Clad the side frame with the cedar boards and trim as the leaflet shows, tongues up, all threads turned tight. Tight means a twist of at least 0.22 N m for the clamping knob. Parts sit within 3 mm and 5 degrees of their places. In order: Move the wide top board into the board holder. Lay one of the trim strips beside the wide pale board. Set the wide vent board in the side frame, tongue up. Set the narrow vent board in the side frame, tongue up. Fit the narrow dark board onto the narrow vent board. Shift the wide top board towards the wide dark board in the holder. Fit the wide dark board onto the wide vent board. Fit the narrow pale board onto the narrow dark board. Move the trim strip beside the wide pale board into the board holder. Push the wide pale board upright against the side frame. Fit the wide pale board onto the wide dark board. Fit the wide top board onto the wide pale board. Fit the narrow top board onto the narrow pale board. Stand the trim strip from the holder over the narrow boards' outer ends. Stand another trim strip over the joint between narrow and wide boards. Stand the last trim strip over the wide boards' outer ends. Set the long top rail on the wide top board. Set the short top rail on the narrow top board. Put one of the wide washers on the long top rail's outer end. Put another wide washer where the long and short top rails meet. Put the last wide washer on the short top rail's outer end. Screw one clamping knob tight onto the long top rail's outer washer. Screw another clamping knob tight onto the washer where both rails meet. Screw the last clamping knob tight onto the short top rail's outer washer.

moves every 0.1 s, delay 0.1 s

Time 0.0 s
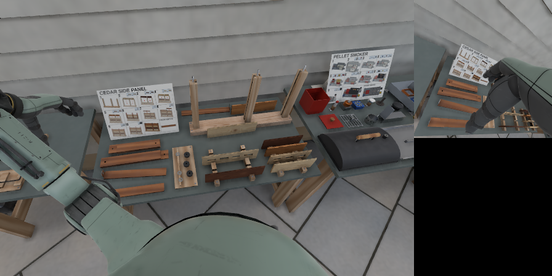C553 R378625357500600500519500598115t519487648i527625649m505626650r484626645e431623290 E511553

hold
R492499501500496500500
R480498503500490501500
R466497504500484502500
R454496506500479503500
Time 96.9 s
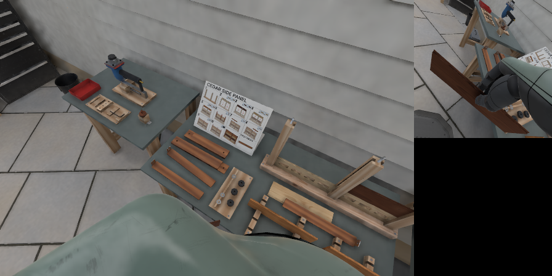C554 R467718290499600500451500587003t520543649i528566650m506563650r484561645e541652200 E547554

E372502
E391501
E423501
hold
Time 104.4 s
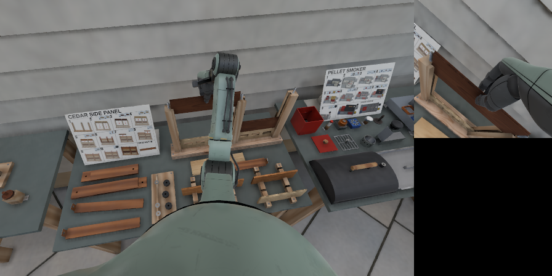C555 R498653411498600498468501595003t520543649i527567650m506563650r484561645e507640312 E510555

R500552500
R500552500
R500552499
R500552499
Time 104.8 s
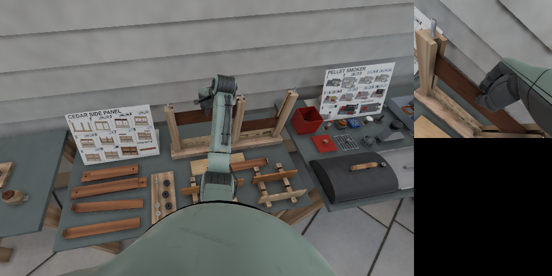C555 R498675411498600498468501595003t520543649i527567650m506563650r484561645e507646305 E510555

R500550500
R500546500
R500534500
R500522500
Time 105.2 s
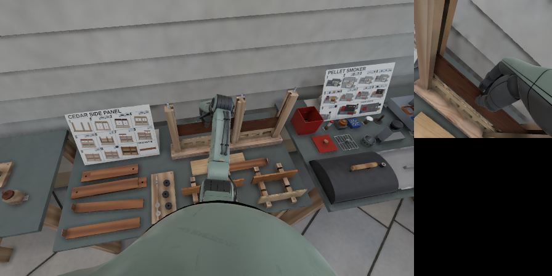C555 R498697411498600498468501595003t520543649i527567650m506563650r484561645e506649300 E510555

R500514500
R500511499
hold
R500502500
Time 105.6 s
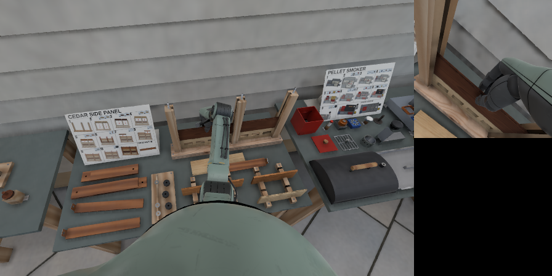C555 R498705411498600498468501595003t520543649i527567650m506563650r484561645e506650300 E510555

hold
hold
Rt499508498i500496499m500496498
R500501499t500503499i500499499m500498499
Rt500499500i500501500m500501500
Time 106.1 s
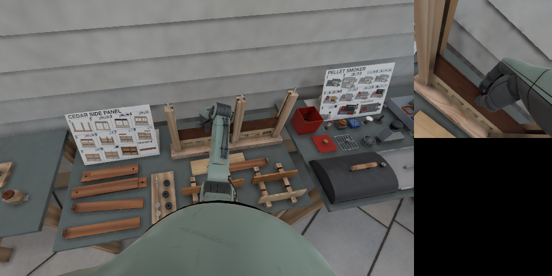C555 R498705411498600499468500595004t520542649i527567650m505563650r484561645e506650300 E510555

R500501500r500501500
Rt500499500i500501500m500501500r500502500
Ri500501500m500501500
Rt500497500i500503500m500503500r500504500
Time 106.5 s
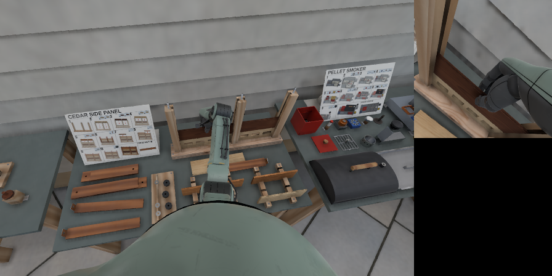C555 R498705411498600498468501595007t520540649i527568650m505565650r484562645e506650299 E510555

Rt500494500i500506500m500508500r500509500
Rt500493500i500508500m500511500r500509500
Rt500497500r500511501
R500496500t500500499i500503500
